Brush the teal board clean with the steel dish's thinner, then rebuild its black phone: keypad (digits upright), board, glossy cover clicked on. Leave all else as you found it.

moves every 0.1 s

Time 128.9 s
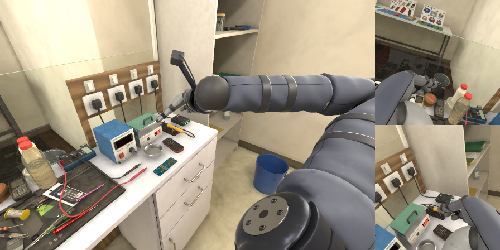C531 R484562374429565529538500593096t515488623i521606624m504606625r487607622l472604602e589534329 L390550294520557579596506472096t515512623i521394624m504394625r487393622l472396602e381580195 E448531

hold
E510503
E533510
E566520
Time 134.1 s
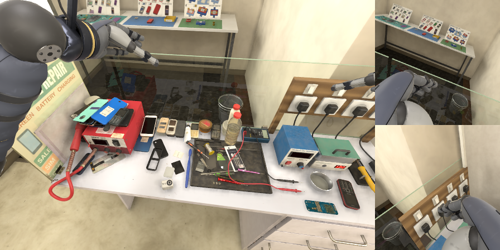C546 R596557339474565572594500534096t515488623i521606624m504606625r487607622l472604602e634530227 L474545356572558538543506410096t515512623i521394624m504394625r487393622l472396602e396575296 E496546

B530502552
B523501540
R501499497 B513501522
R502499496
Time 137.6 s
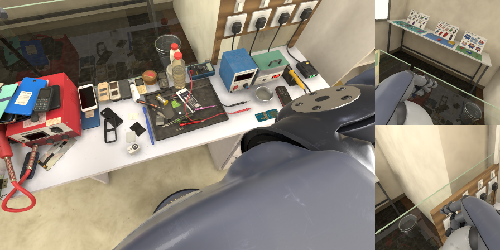C562 R526552378441565548563500578072t515488623i515605624m506544575r490540571l478539564e613524305 L413540329542557570583506445096t515512623i521394624m504394625r487393622l472396602e376570237 E465562

Rt500501500i500498500r500500494
R503502498500499499500t500510501i500490501l501500497
R508505496499498497500t500514501i500487501
R515510491499495494500t500514499i500485494
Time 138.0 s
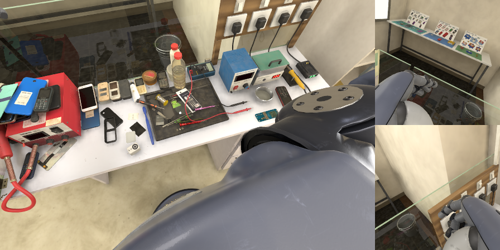C562 R529554377442567546561498579054t515499624i515593625m506544574r490540566l479539560e614523302 L413540329542557570583506445096t515512623i521394624m504394625r487393622l472396602e376570236 E465562

R522515487498493491500t500512493i500486487
R529521484498492488500t500513485i500488484
R533526482497490486500t501510485i500497493
R533529482497489485500t500504491i500498495
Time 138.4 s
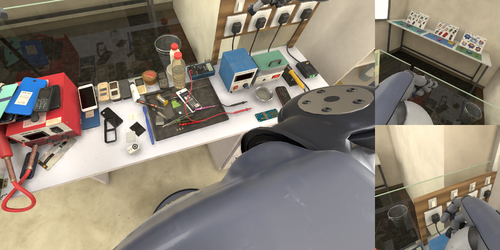C562 R542564369450579536548491587032t516515609i516580610m506544574r490540566l479539560e616515283 L413540329542557570583506445096t515512623i521394624m504394625r487393622l472396602e376571237 E465562

R532531483497488485500t499502498i500498499
R531534485497489485500t499499500i500500499
R530536486497489485500t500503499i500497499m500500499
R528538486496489485500t500500499i500500499m500499500
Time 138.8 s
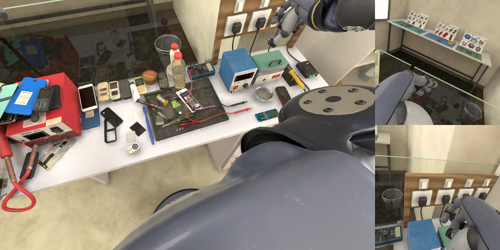C562 R556580362464590525529486595029t515516608i516577608m506544574r490540566l479539560e615511270 L413540329542557570583506445096t515512623i521394624m504394625r487393622l472396602e376571237 E465562

R527540487496489485500t500503499i500497499m500500499
R525542488497489485500t501500499i500501499m500500501
R523544489497489485500
R522545490497489485500
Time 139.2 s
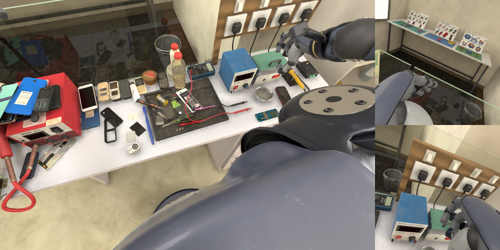C562 R568600356482597515508486599029t516517607i516578607m506544575r490540566l479539560e616513270 L413540329542557570583506445096t515512623i521394624m504394625r487393622l472396602e376570237 E465562

R521547491497490485500t500499500
R518548492497490485500m500500499
R517549493497490486500
R516550494497490486500
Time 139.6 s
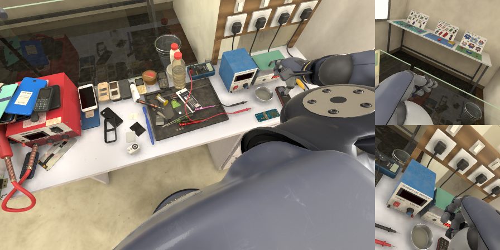C562 R577622353502600510490491599030t516516607i516578607m506544574r490540566l479539560e620522277 L413540329542557570583506445096t515512623i521394624m504394625r487393622l472396602e376570237 E465562

R514550495498490486500
R513551496498491487500
R512551496498492489500
R510547497498493491500e497525531
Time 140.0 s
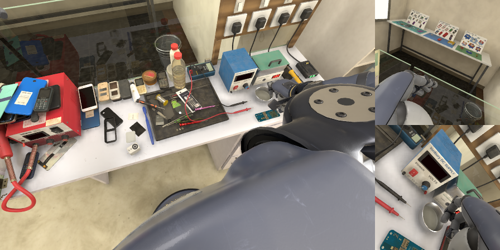C562 R583645351519598508475497597030t516516607i516578607m506544574r490540566l479539560e621535289 L413540329542557570583506445096t515512623i521394624m504394625r487393622l472396602e376570237 E465562

R508541498498495493500
R506531498499497495500
R503520499500498497500
R502510499e496503512
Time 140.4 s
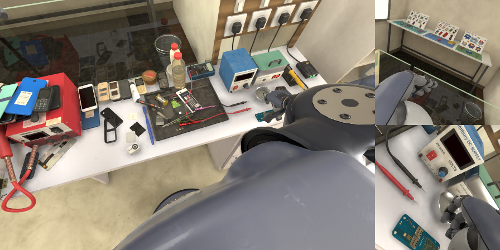C562 R586657350525597508470500595030t516516607i516578607m506544574r490540566l479539560e619543299 L413540329542557570583506445096t515512623i521394624m504394625r487393622l472396602e376570237 E465562

R501503500e498499506
hold
hold
R499504499
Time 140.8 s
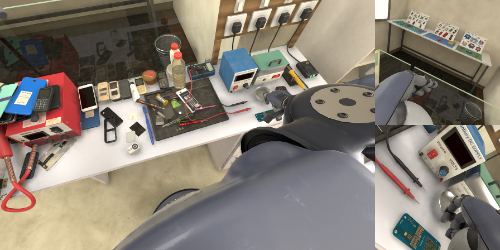C562 R586657350525597508470500596030t516516607i516578607m506544574r490540566l479539560e619543301 L413540329542557570584506445096t515512623i521394624m504394625r487393622l472396602e376570237 E465562

R498509499e495504513
R498514499e493506518
R498518499e491509521
R498516499e491508519
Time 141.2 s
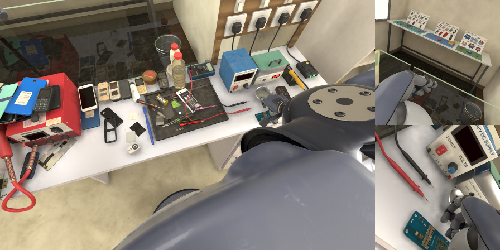C562 R585664350525597508470500595030t516516607i516578607m506544574r490540566l479539560e616546308 L413540329542557570584506445096t515512623i521394624m504394625r487393622l472396602e376571237 E465562

R499511499e493506514
R500507499e494504509
R500504499
hold
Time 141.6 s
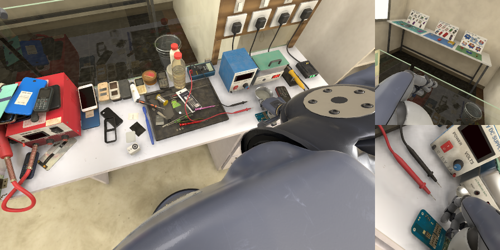C562 R585667349525597508470500595030t516516607i516578607m506544574r490540566l479539560e614548313 L413540329542557570584506445096t515512623i521394624m504394625r487393622l472396602e376571237 E465562

hold
Rt501505499i501495500
hold
hold
Rt500503500i500496501
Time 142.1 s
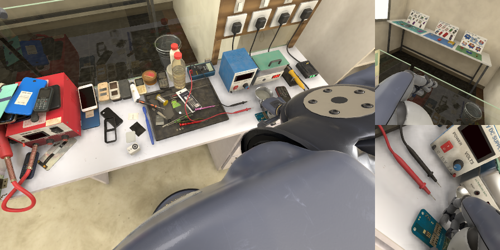C562 R585667349525597508470500596023t517520606i517573607m506544574r490540566l479539560e614548313 L413540329542557570584506445096t515512623i521394624m504394625r487393622l472396602e376570237 E465562

Ri500496500
Rt500501500i500498500
R500501500t500500499l500500499
Rt500503499i501496499m500500497r500500497l500500498
R500500500l501500497
R500498500t500505499i501495499m500500497r500500497
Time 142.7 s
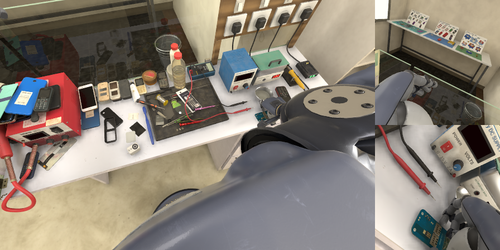C562 R585667350525597508470500596022t517521607i517572608m506544572r490540564l479539558e614548313 L413540329542557570583506445096t515512623i521394624m504394625r487393622l472396602e376570237 E465562

R500494500m500500497r500500497l501501497
R499490500i500494498m500500497r500500497e501492496
R497488499t500503499i500495499m500500497r500500497l500500498
R495487498t500502499i500496499m500500497r500501498l500501498
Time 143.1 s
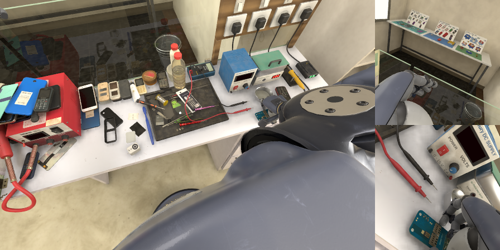C562 R584663349525597508470500596022t517521607i517572608m506544568r490540561l479540555e614545311 L413540329542557570583506445096t515512623i521394624m504394625r487393622l472396602e376571237 E465562

R494488498l500501499
R495492498m500501500r500502500
R497495499m500500501l500500501
hold
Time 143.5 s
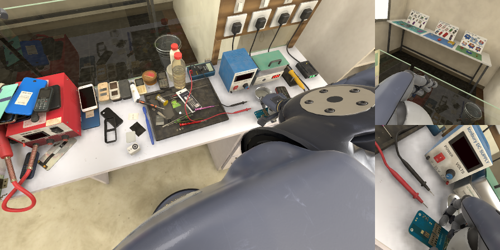C562 R582659349525597508470500595022t517521607i517572608m506544567r490541560l479541554e615543309 L413540329542557570583506445096t515512623i521394624m504394625r487393622l472396602e376571237 E465562

hold
R500500500
hold
R495499499
R488499496
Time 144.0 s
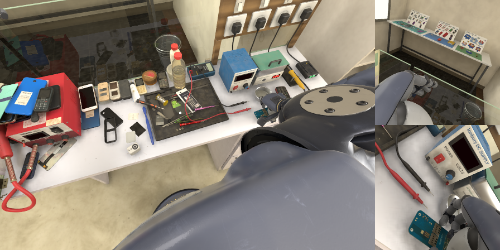C562 R581659349525597508470500596022t517521607i517572608m506544567r490541560l478541554e615543309 L413540329542557570584506445096t515512623i521394624m504394625r487393622l472396602e376571237 E465562

R477499493
R463497490499500501500
R454496487
R450496485500500501500
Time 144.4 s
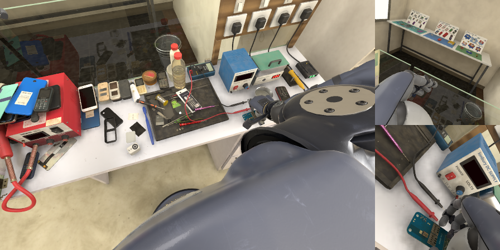C562 R566658344524597507470500596020t517522606i517569607m506544567r490541560l478541554e612548315 L413540329542557570584506445096t515512623i521394624m504394625r487393622l472396602e376571237 E465562

R449497484500500501500t500502500i500498500m500500501
R448497485499500501500t500503500i500498500
R458498488t500504501i500496501m500500507r500499506l500498505
R480499494t501504501i501496501
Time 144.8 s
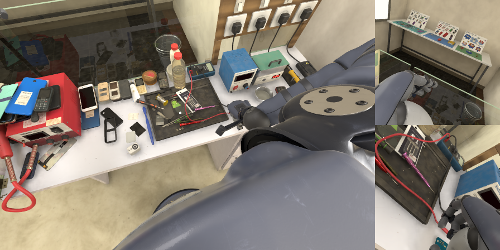C562 R545657338522597506470501596015t517525606i517566607m506544570r490541561l478540556e603559326 L413540329542557570584506445096t515512623i521394624m504394625r487393622l472396602e376571237 E465562

Rt501504500i501495500
Rt501503500i501495500
Rt500503500i500495500 B500500500
R500500500t500503500i500495500
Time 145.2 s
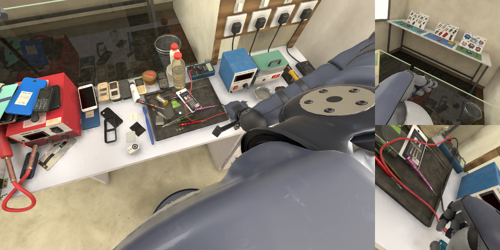C562 R544657337522597506470501596007t518529607i518560608m506544574r490540566l478539559e602560327 L413540329542557570583506445096t515512623i521394624m504394625r487393622l472396602e376571237 E465562

Rt500503500i500495500
Rt500504500i501495500
Rt500504500i501495500
Rt500504500i501495500
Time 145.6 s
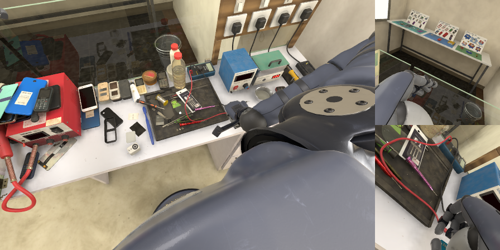C562 R544657337522597506470501596000t518534607i519554608m506544574r490540566l478539559e603560327 L413540329542557570583506445096t515512623i521394624m504394625r487393622l472396602e376571237 E465562

Rt500504500
R501500500t500498500i499508500
R506500502500500501500t500488499i498518499
R513501506499499503500t499481500i497524499
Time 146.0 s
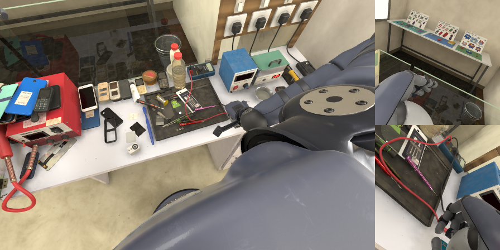C562 R545657338522597506470501596004t518533607i519560608m506544574r490540566l478539559e604559326 L413540329542557570584506445096t515512623i521394624m504394625r487393622l472396602e376571237 E465562

R525502511499498505500t497484501
R534502514498497506500t498491500
R537503514498497507500
R535504514498497507500
